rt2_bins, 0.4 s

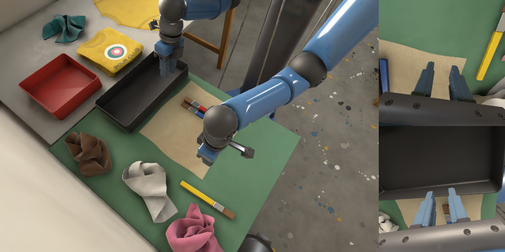R 375 -226 903, 21 0 -98, -98 2 -21, 26. L 536 76 866, -1 0 -100, 100 4 -1, 30. Base. Camera 763 158 1503, -38 -28 -88, -60 80 1

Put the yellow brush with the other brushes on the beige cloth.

0 128 128 128 128 128 128 184 176 159 122 127 128 132 173 128 128 128
